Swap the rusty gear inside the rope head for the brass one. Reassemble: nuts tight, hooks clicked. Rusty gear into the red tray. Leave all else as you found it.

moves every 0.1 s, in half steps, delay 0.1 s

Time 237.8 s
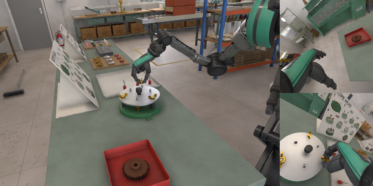C527 R499593461500600500401500513010t515535623i523560625m506560625r490543556l478542551e593585483 L571552334500600501577499563096t515512623i521394624m504394625r487393622l472396602e653519293

R501508497499500503500
R499506498
R500504500
R501504502
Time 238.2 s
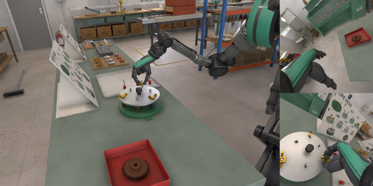C527 R499594461499600500401499512010t515535623i523560625m506560625r490543556l478542551e594586483 L571552334500600501577499563096t515512623i521394624m504394625r487393622l472396602e653519293

R500504500
R500506500
R500506500
Rt500505499i500498500m500497499
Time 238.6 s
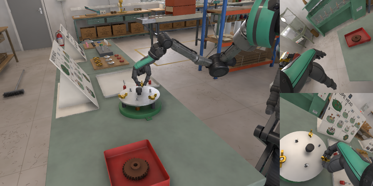C527 R499596461499600500401499513010t515535623i523560625m506560625r490543556l478542551e595586483 L571552334500600501577499563096t515512623i521394624m504394625r487393622l472396602e653519293

R500502500t500501500i500501500m500500501
Rt500499500m500501500
Rt500499500i500502500m500502500
Rt500498499i500502500m500502499
Rt500498500i500503500m500503500
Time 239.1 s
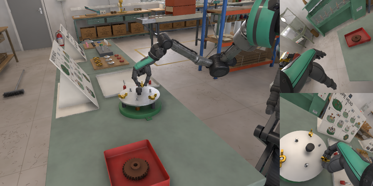C527 R499596461499600500401499513014t515532624i523562625m506562625r490543556l478542551e595587483 L572552334500600501577499563096t515512623i521394624m504394625r487393622l472396602e653519293

Rt500495500i500505500m500505500r500498503l500499503
Rr500499503
Rt500496500r500498507l501498506
Ri500502500r500499505l501499503
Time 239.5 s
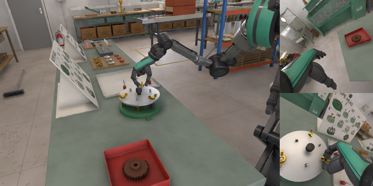C527 R499596461499600500401499512024t515528624i523566625m506567625r490542559l478541553e595587483 L571552334500600501577499563096t515512623i521394624m504394625r487393622l472396602e653519293

Rm500501500r500500503l500500502
Rr500500502l500500502
Rr500500502
hold
Rr500499501l500500502
R499496498501500506500t500495500i500504500m500505500r500499501
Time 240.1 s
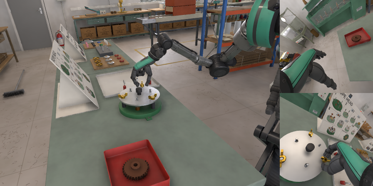C527 R499596461499600500401499512026t515527624i523568625m506568625r490541565l478539558e595587483 L571552334500600501577499563096t515512623i521394624m504394625r487393622l472396602e653519293

R495492496503500519500
R491488491505500529500t500493500i500506500m500506500
R489488483503500535500t500494500i500505500m500504500
R480488479503500530500t500494500i500505500m500505500
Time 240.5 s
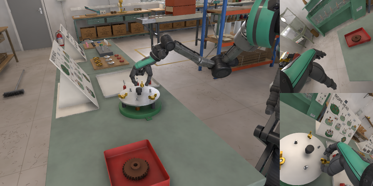C527 R497595460488599502402488512036t515521624i523572625m506573625r490540566l478539559e599588482 L571552334500600501577499563096t515512623i521394624m504394625r487393622l472396602e653519293

R466492480t500495500i500505500m500505500
R455494493
R453498510
R461498525t501502500
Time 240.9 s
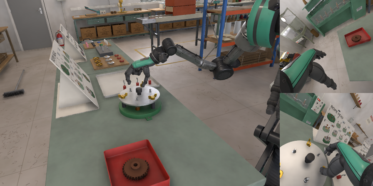C527 R489593457475597503404475512053t514512624i523579625m507579625r490540566l478539559e596589480 L572552334500600501577499563096t515512623i521394624m504394625r487393622l472396602e653519293

R477498537t501504501
R497500545501500502500
R517502543t498504500
R532500535t496503500
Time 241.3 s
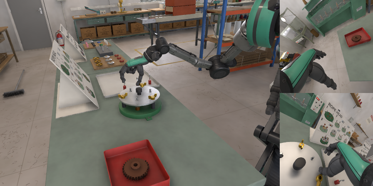C527 R485593463475597503404475512051t518514625i523579625m507580625r490540566l478539559e595588481 L571552334500600501577499563096t515512623i521394624m504394625r487393622l472396602e653519293

R544500519t495500500
R546502498t495497500
R540504478t497495500e533506502
R528502464t499494500
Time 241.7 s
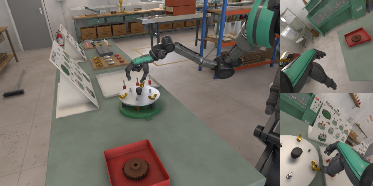C527 R493593467474597503404474512044t514520624i523579625m507580625r490540566l478539559e603589482 L571552334501600501577499563096t515512623i521394624m504394625r487393622l472396602e653519293

R510500456t500493500
R490500456t502494500
R473500462
R461500478t505498500
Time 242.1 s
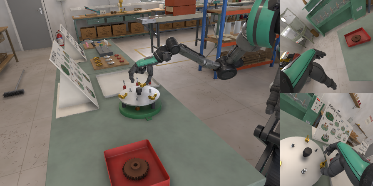C527 R495593459475597504404474512052t511512624i523579625m507580625r490540566l478539559e601590481 L572552334500600501577499563096t515512623i521394624m504394625r487393622l472396602e653519293

R455498497t505501500
R459498517t505504501
R470500532t503506501
R486500542t502507500
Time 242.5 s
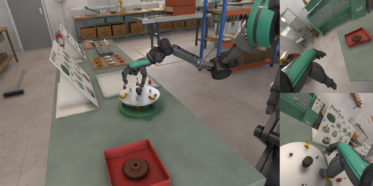C527 R487593459475597503404475512056t517508624i523579625m507580625r490540566l478539559e595588480 L572552334500600501577499563096t515512623i521394624m504394625r487393622l472396602e653519293

R504500546t499507500
R522500540t497506500
R536500528t495505500
R544502510t493502499
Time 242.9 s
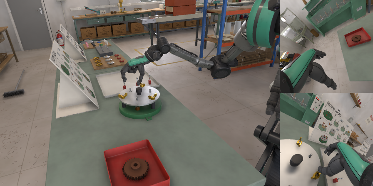C527 R488593466474597503404474512047t521518625i523579625m507580625r490540566l478539559e599588482 L571552334500600501577499563096t515512623i521394624m504394625r487393622l472396602e653519293

R545504491t493497499
R538502473t495494500
R521502459t498492501
R502500453t500493501
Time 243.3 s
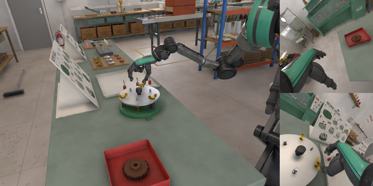C527 R495593465474597504404474512044t512520623i523579625m507580625r490540566l478539559e605590482 L571552334500600501577499563096t515512623i521394624m504394625r487393622l472396602e653519293

R483500457t502494500
R468500470t504496500
R457500487t506498500
R455500506t506501500
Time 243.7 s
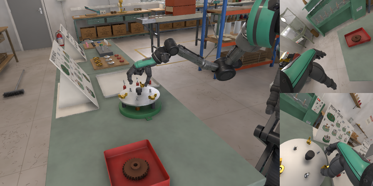C527 R493593457475597504404474512054t510511624i523579625m507580625r490540566l478539559e600590480 L572552334500600501577499563096t515512623i521394624m504394625r487393622l472396602e653519293

R462500523t505504500e475488509
R477498537t503506500
R493500547t501508500
R512500543t498508500
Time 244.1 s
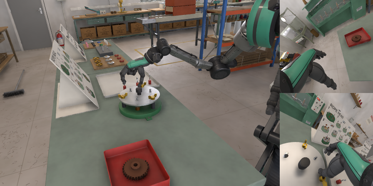C527 R486594461475597504404475512055t518509624i523579625m507580625r490540566l478539559e595588481 L572552334500600501577499563096t515512623i521394624m504394625r487393622l472396602e653519293

R531500536
R541500521t494504500
R546502505t492501500
R542504484t492497501
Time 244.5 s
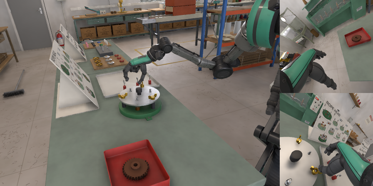C527 R491593467474597503404474512043t518521624i523579625m507580625r490540566l478539559e602589482 L571552334500600501577499563096t515512623i521394624m504394625r487393622l472396602e653519293

R532504467t495494501
R515502456t498492501
R495500453t501493500
R476498463t503494500
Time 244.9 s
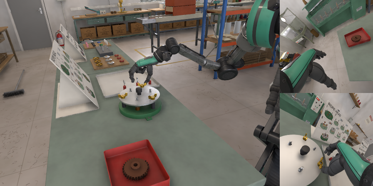C527 R496594461474597504404474512048t510516625i523579625m507580625r490540566l478539559e604591480 L572552334500600501577499563096t515512623i521394624m504394625r487393622l472396602e652519293

R461500478t505497500
R456500494t506499500
R457500512t506503500
R468500529t505505500
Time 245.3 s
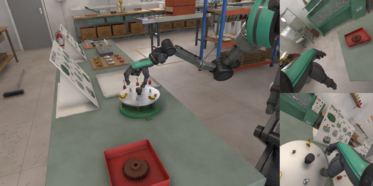C527 R489594457475597503404475512057t514508624i523579625m507580625r490540566l478539559e596589479 L572552334500600501577499563096t515512623i521394624m504394625r487393622l472396602e653519293

R483500544t503507500
R502498546t500507500
R520498541t497507500e530498518
R536500528t495505500
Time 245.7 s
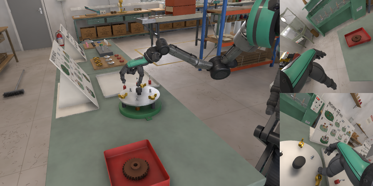C527 R486594465475597503404474512051t521514624i523579625m507580625r490540566l478539559e597588481 L571552334500600501577499563096t515512623i521394624m504394625r487393622l472396602e653519293

R546502514t494503500
R546504496t493498500
R539504475t495495500
R524502460t497493500
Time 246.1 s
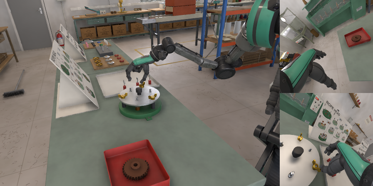C527 R493594467474597503404474512043t515522624i523579625m507580625r490540566l478539559e603589482 L571552334501600501577499563096t515512623i521394624m504394625r487393622l472396602e653519293

R507500453t500492500
R487500459t502493500
R474502469t504495500
R467502481t505498501
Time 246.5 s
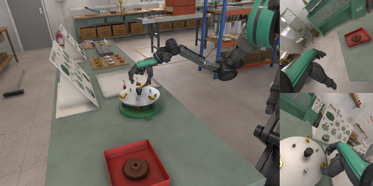C527 R494594458475597504404474512052t510512624i523579625m507580625r490540566l478539559e601591479 L572552334500600501577499563096t515512623i521394624m504394625r487393622l472396602e653519293

R466500496t506501501
R470498507t505503501
R477500517t504506500
R482500521t502507500
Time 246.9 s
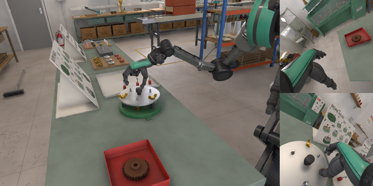C527 R489594457475597503404475512057t515508625i523579625m507580625r490540566l478539559e597590479 L572552334500600501577499563096t515512623i521394624m504394625r487393622l472396602e653519293

R486500521t500509500
R490500519t498511500
R493500517t496513500
R496500514t494514499
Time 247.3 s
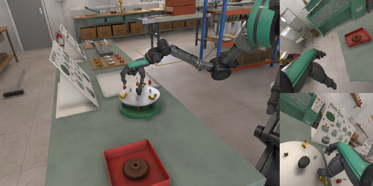C527 R486594460475597503404475512058t522507625i523579625m507580625r490540566l478539559e596589479 L572552334500600501577499563096t515512623i521394624m504394625r487393622l472396602e653519293

Rt492516499
Rt490517498
Rt489518498
R496500509t488519498
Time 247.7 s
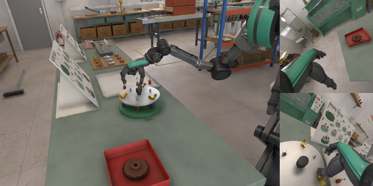C527 R486594461475597503404475512056t522508625i523579625m507580625r490540566l478539559e596589479 L572552334500600501577499563096t515512623i521394624m504394625r487393622l472396602e653519293

R498500505t488519498
R504496491t487520497
R512490480t487520497
R509476484
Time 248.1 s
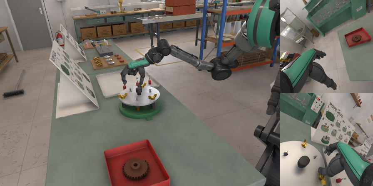C527 R487594459475597503404475512047t515517624i523579625m507580625r490540566l478539559e596590479 L572552334500600501577499563096t515512623i521394624m504394625r487393622l472396602e653519293

R505464502500498500500t497506499i500497500m500497500
R504460532500496491500t502501501i500492500m500491500
R509468559498496483500t506496502i500500501m499500500
R512484585498496480500t505502501i500499500m500499500r500500499l501500499
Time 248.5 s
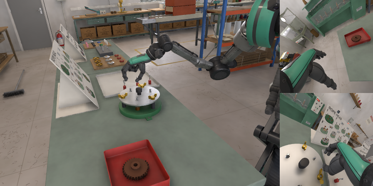C527 R489587462478598503403478511032t512527623i523574625m507574625r490540566l478539559e593587481 L571552334500600501577499563096t515512623i521394624m504394625r487393622l472396602e652519293

R513502600498498483500t502499501i500498500m500497500r500501500l501500500
R514514606499498485500i500494500m500495500
R515520603499498485500m500495500r500500501e511482528
R513522591499496482500i500499500m500499500
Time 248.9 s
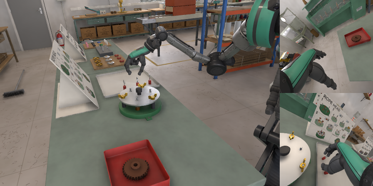C527 R491588479488599501401488510031t515526624i523573625m506572625r490540566l479540559e594585485 L571552334500600501577499563096t515512623i521394624m504394625r487393622l472396602e653519293

R509522575499496482500t501506498i500498499m500498499r500500499l500500499
R502522546501498488500t500499500i500498500m500498500r499500500l500499500
R496522522t500498500i500498500
R495516507r500500501
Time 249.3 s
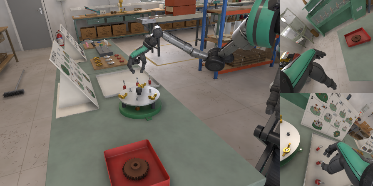C527 R494593494500600500400500507026t515529624i523570625m506570625r490540566l479539559e593581489 L571552334500600501577499563096t515512623i521394624m504394625r487393622l472396602e653519293

R496510505
hold
R498502501
hold
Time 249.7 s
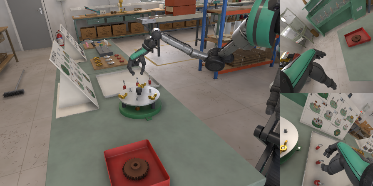C527 R493595495500600500400500507029t515525624i523569625m506569625r490540566l479539560e593581489 L571552334500600501577499563096t515512623i521394624m504394625r487393622l472396602e653519293

hold
R500502500500490500500
R499506503500480500500
R498508505500476500500
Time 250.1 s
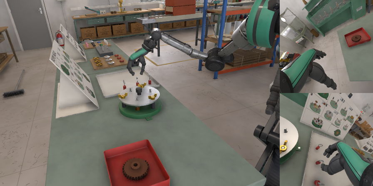C527 R493595495500600500400500505029t515525624i523569625m506569625r490540566l479539560e593581489 L571552334500600501577499563096t515512623i521394624m504394625r487393622l472396602e653519293

R497510504500478500500
R499524503500486500500
R500538500
R502548499
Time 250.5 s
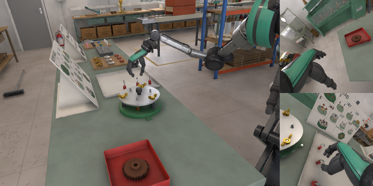C527 R492600496500600500400500490029t515525624i523569625m506569625r490540566l479539560e594581490 L571552334500600501577499563096t515512623i521394624m504394625r487393622l472396602e653519293

R500546500500500500500
R500538500
R500528500
R502518499
